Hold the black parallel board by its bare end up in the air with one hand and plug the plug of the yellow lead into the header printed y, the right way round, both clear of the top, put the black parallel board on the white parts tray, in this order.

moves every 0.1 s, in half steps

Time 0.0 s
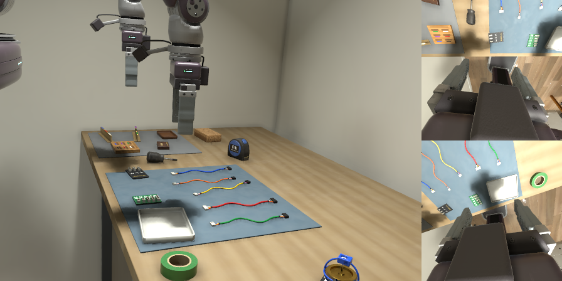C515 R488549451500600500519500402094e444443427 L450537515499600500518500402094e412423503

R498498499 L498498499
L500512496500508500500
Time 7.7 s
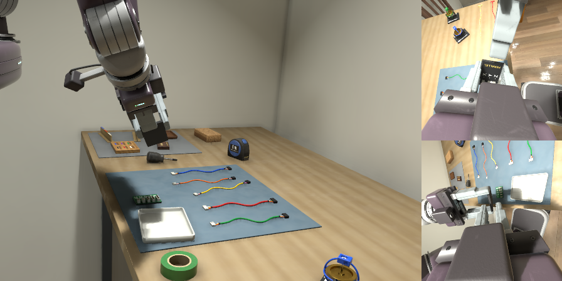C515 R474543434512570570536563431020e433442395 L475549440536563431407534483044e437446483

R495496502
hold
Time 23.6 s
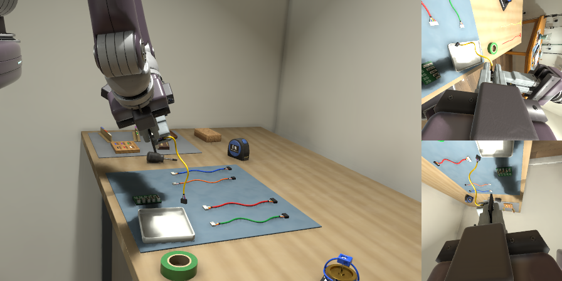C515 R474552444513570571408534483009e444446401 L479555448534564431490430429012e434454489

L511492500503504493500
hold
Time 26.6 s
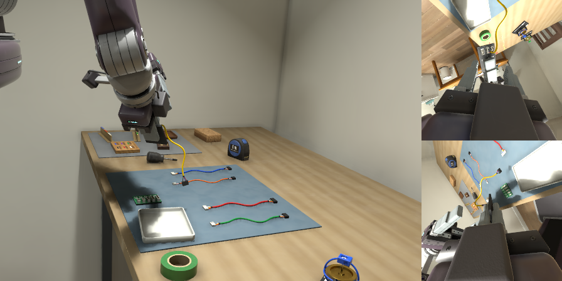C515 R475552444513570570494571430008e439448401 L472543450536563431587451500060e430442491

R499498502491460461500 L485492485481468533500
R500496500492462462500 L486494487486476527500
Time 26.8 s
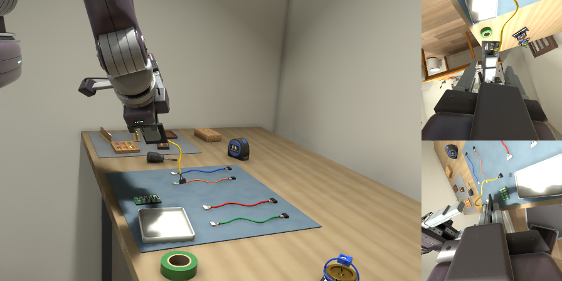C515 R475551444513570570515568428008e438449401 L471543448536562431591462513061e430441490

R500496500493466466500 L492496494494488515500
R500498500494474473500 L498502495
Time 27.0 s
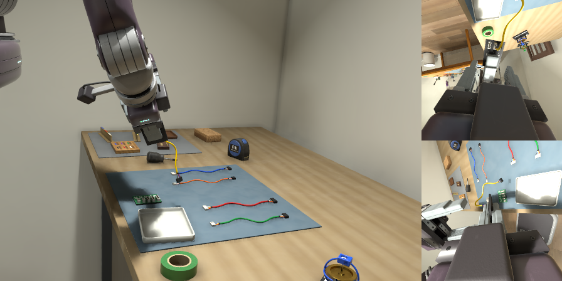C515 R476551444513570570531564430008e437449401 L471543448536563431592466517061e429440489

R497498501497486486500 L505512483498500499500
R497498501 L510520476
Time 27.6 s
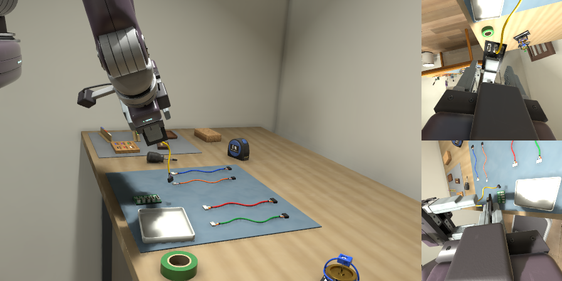C515 R476551444513570570536562431008e436449401 L472546444536563431592466517061e431443486

hold
hold
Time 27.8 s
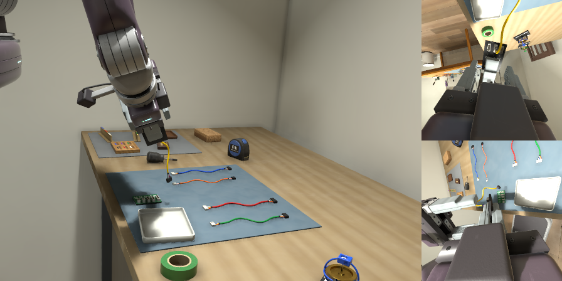C515 R475551444513570570536562431008e436449401 L472546444536563431592466517061e431443486

L499500497
L505508489
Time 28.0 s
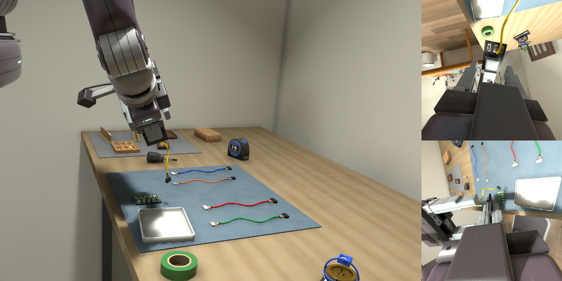C515 R476551444513570570536562431008e436449401 L472546444536563431592466517061e431443486

L508516482502502501500
L507514483
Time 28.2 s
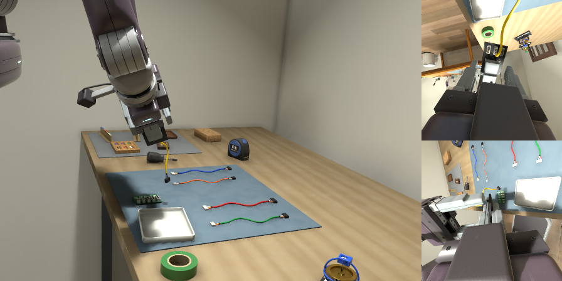C515 R476551444513570570536562431008e436449401 L474548441535563431593466516061e433445485

L503508488
L501504494
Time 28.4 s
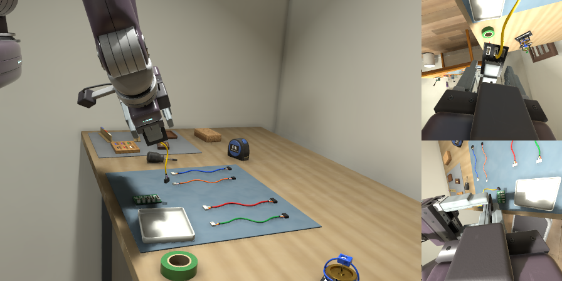C515 R476551444513570570536563431008e436449401 L474549440535563431593466516061e433446484

hold
hold
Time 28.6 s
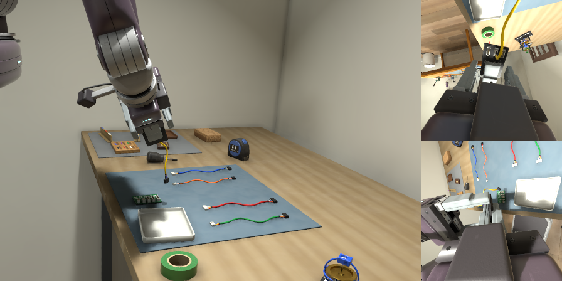C515 R476551444513570570536563431008e436449401 L474549440535563431593466516061e433446483

L497498501500500500460
L497498501500500500460
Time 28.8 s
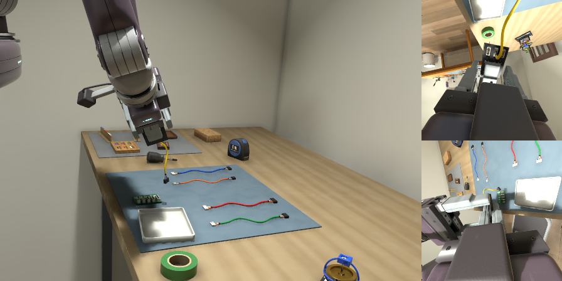C515 R476551444513570570536563431008e436449401 L474549440535563431593466516045e433446483

L500498500500500500460
L498498499500500500490
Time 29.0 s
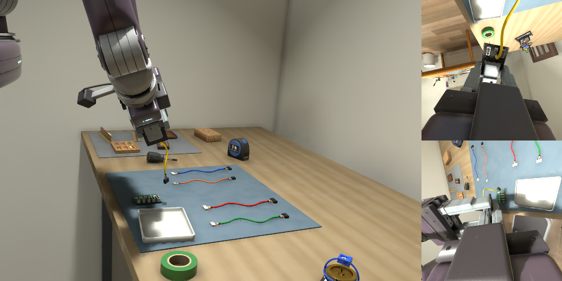C515 R476551444513570570536563431008e436449401 L474549440535563431593466516044e433446483

L497498501500500500490
L497498501500500500490
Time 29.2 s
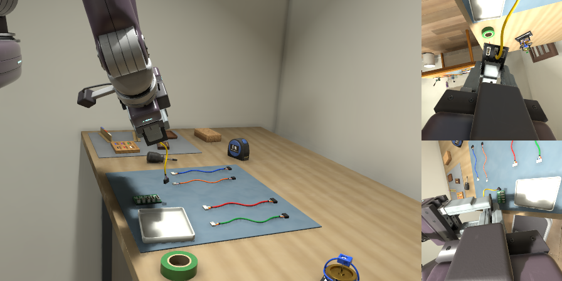C515 R476551444513570570536563431008e436449401 L474549440535564431593466516044e433446483

hold
hold
hold
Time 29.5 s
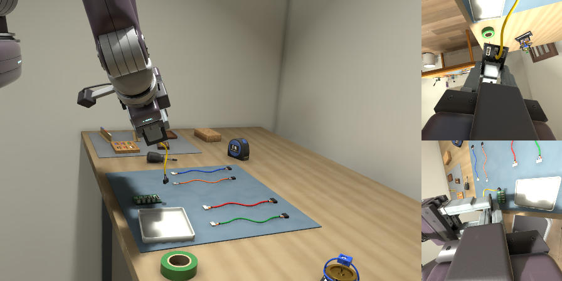C515 R476551444513570570536563431008e436449401 L474549440535564431593466516044e433446483

hold
R498498499498498499520
hold
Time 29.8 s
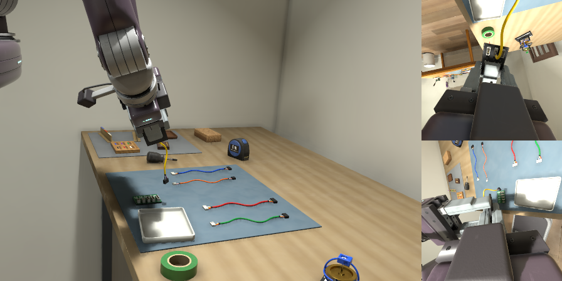C515 R476551444513570570537562431012e436449401 L474549440535563431593467516044e433446483

R497498501500500500500
hold
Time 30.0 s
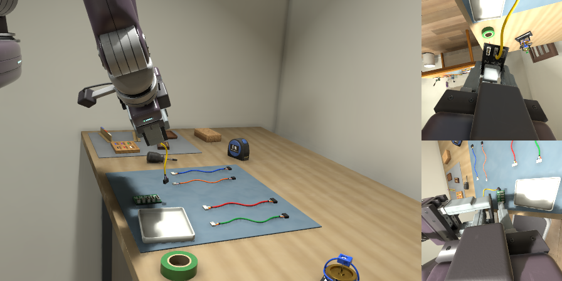C515 R476551444513570570537562431028e436449401 L474549440535564431593467516044e433446483

R496488489500502500500 L501506509
R493470471500506500500 L503520523
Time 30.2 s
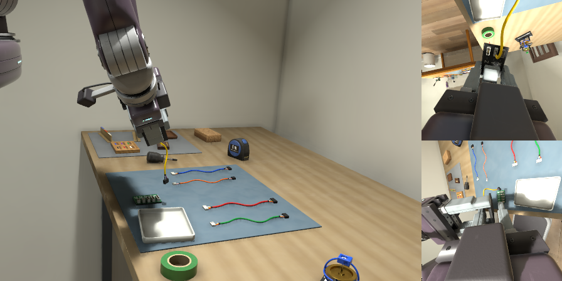C515 R475550443513570570536562431028e436449401 L475550441535564431593467516044e434447484

R494456443498514499500 L511532520513494506500
R497450416498522499500 L522542501535486515500
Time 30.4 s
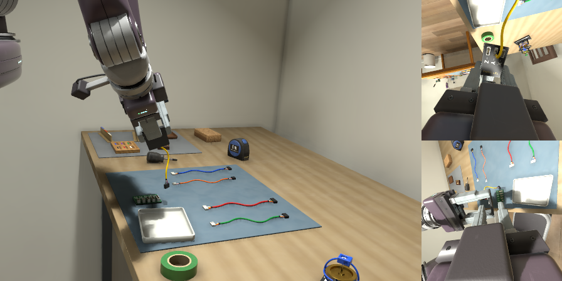C515 R475546438517571569533562429028e432445398 L476553443535566433593468516044e435449484

R500456398500526500500 L525546478547484522500
R505472398500526500500 L519548460545484526500
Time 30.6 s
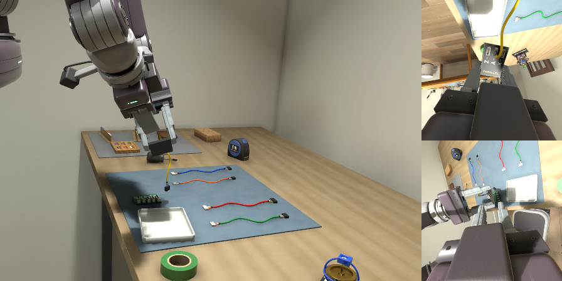C515 R475541427524570567526562426028e428440393 L479559442531579447595473517044e435449478

R510486406499524502500 L517548455542484525500
R510494430499518502500 L513544469533488519500
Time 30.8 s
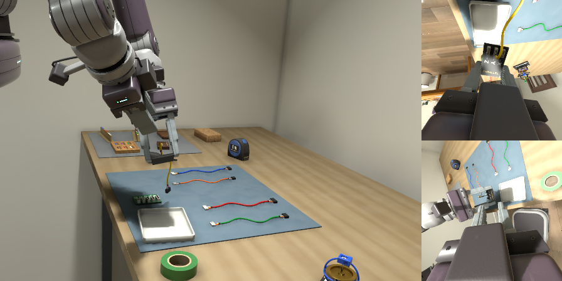C515 R476540419528570565521562424028e426439388 L480563438527586457596479518044e437451470

R506496455500510500500 L507538483525490513500
R502496470500506500500 L502534490519492511500
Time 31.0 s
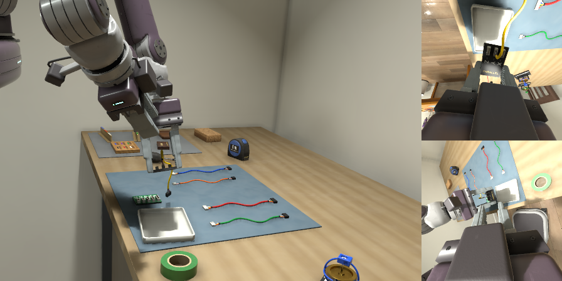C515 R478539411532570564516562423028e426439386 L482569435521593471597484520044e439453464

R500496474500506500500 L499534491517494512500
R501496472500506500540 L499536491519494512500
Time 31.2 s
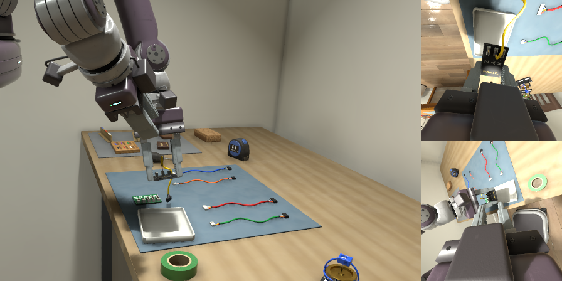C515 R478539408533570563514562423028e426439384 L482572434517596477597488521044e440457461

R503496468498506499540 L498546495522494516500
R502496466498506499540 L497558497527496518500
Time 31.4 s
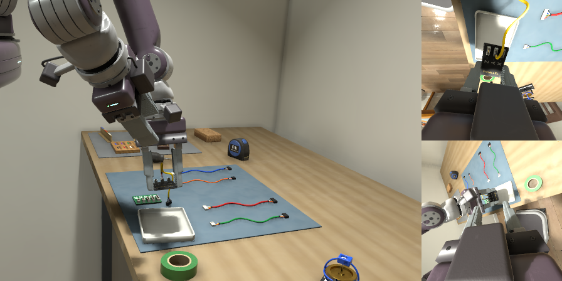C515 R479539405535570562513562423064e426439383 L482577433512598485597492522044e441463458

R502496475500504500531 L495558502527496518500
R500498489 L497544503522498516500
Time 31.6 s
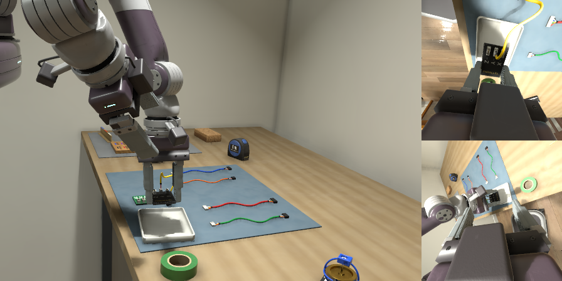C515 R479539402536570562511562422086e425439381 L482583433506600493597496522044e441471455

L497526503513500510500
hold
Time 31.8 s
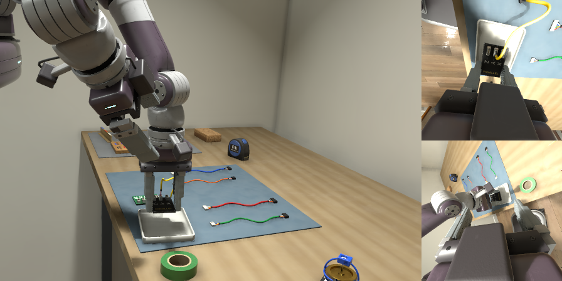C515 R480539401536570562511562423094e426439381 L482587433500600500597500523044e442477454

hold
hold
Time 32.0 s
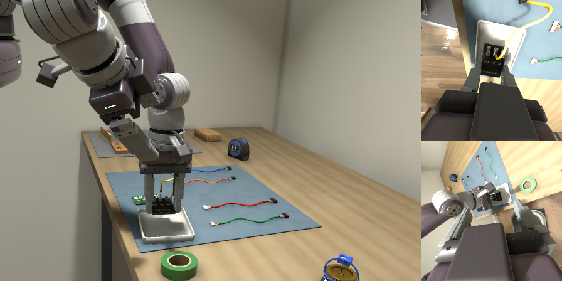C515 R479539401536570562511562423094e426439381 L482587433500600501597500523044e442477454

L498502499
L505516498
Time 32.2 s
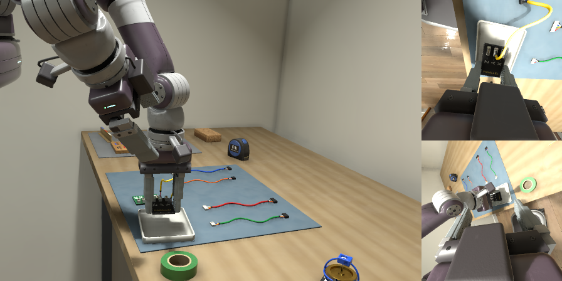C515 R479539401536570562511562423094e426439381 L482587433500600501597500523044e442477454

L512530498498498499500
L511536500
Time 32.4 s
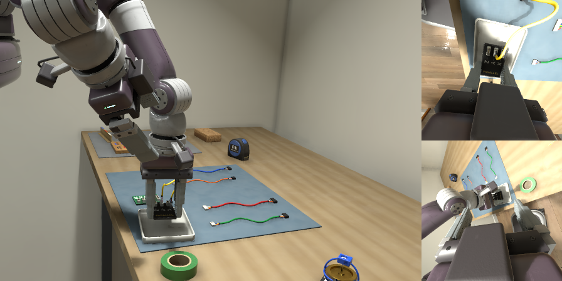C515 R479539401536570562511562423094e426439381 L483591433499600501597500523044e442481454

L504536500498500499500
L500530500
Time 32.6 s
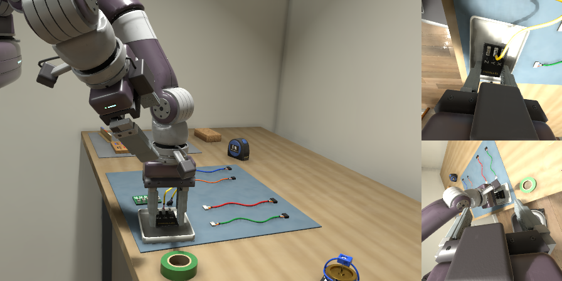C515 R480539401536570562511562423094e426439381 L484595432499600500597501523044e443486454

L499520502
hold
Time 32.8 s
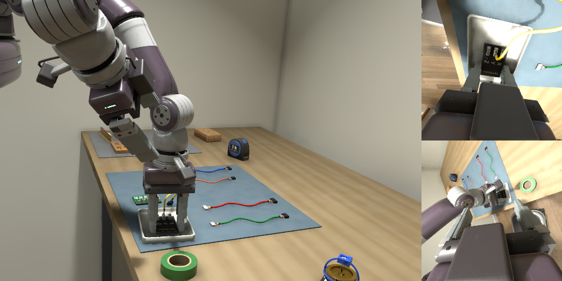C515 R479539401536570562511562423094e426439381 L484598432499600500597501523044e443489454

L499500502
L497500501
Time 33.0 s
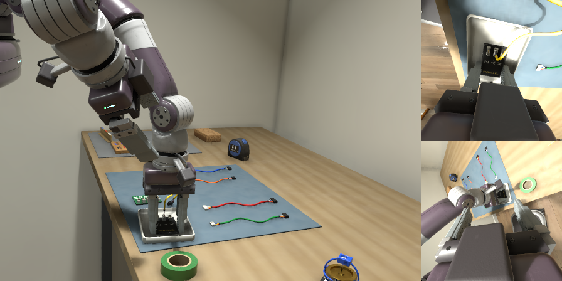C515 R479539401536570562511562423094e426439381 L484598432500600500597500523044e443489454

hold
hold
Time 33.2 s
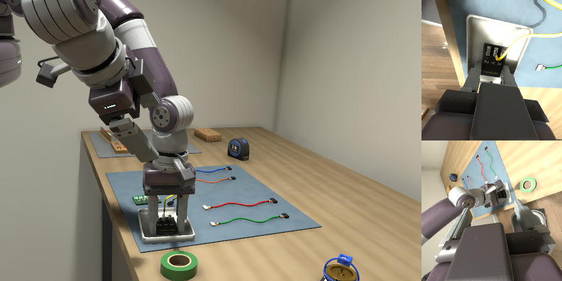C515 R479539401536570562511562423094e426439381 L484598432500600500597500523044e443489454

L497500501498500499510
hold
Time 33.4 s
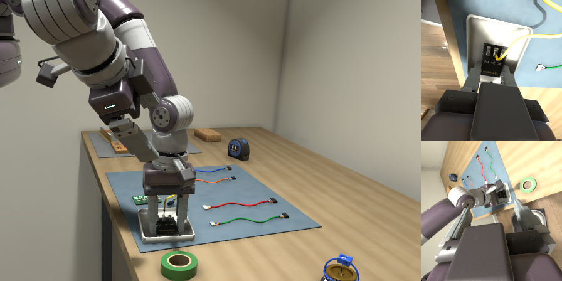C515 R479539401536570562511562423094e426439381 L484598433500600500597500523054e443489454

hold
hold
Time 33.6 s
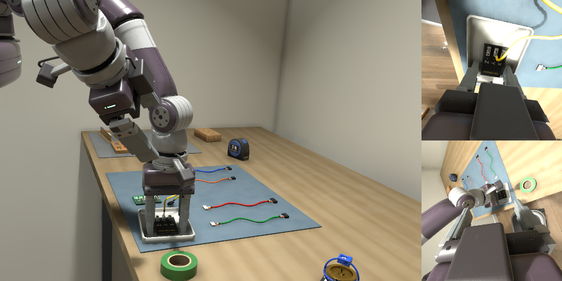C515 R479539401536570562511562423094e426439381 L484598432500600500597500523054e443489454

L499490502
L499470502
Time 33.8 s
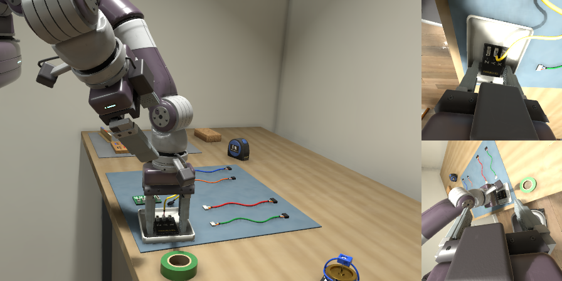C515 R479539401536570562511562423094e426439381 L484597433500600500597500523054e443488454

L497446501
L496422500
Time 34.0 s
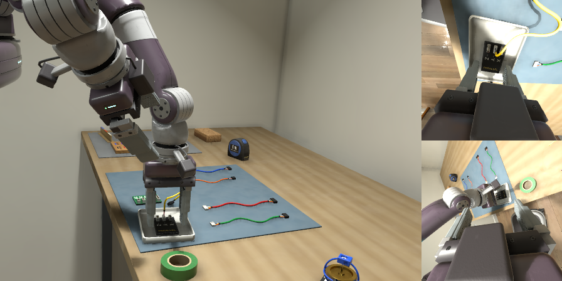C515 R480539401536570562511562423094e426439381 L484594433500600500597500523054e443483454

L493408501500500500540
L489402500
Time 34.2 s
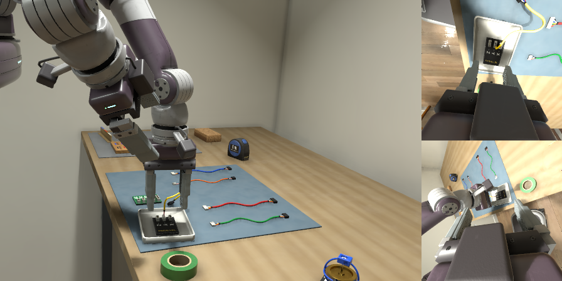C515 R480539401536570562511562423094e426439381 L484586432501600499597500523054e442474455

L483408499
L479422498501500503500
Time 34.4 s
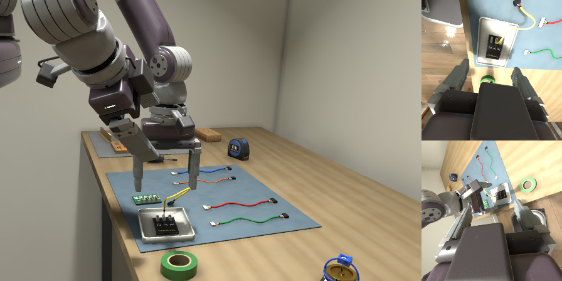C515 R479539401536570562511562423094e426439381 L482573432501600499597499523094e440465455

L479438498
L483454499
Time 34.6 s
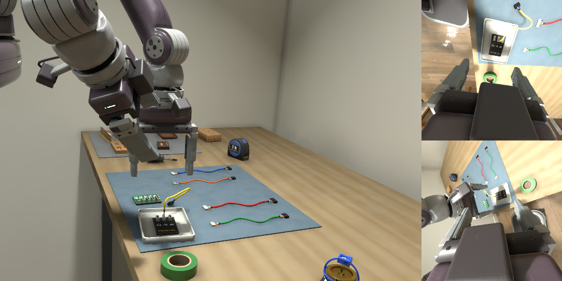C515 R479539401536570562511562423094e426439381 L480567432500600499597500523094e438459455

L489470500
L493486501
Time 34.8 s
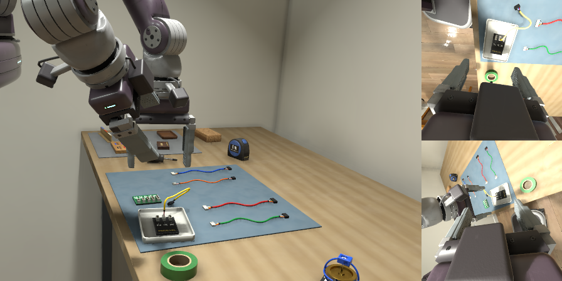C515 R479539401536570562511562423094e426439381 L479563431500600499597500523094e436456455

hold
hold
